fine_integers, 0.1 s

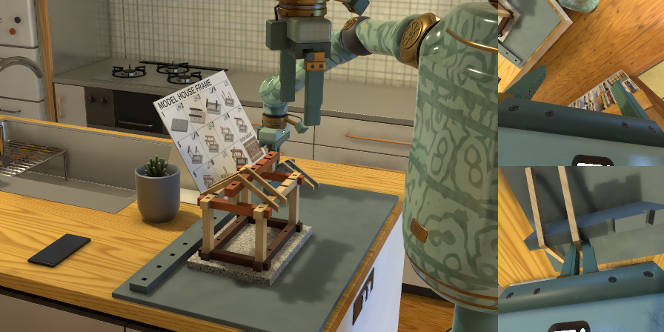R 217 -721 72, 0 -1 -100, 58 82 0, 7. L 399 115 482, 0 0 -100, 0 100 0, 110. Base. Camera 662 1005 732, -20 -92 -34, -98 21 1
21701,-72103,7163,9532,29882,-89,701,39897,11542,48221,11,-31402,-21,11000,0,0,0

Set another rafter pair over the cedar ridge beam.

22116,-70882,10233,9542,29874,-89,25,39876,11627,48228,10,-31408,-9,11000,7,6,2
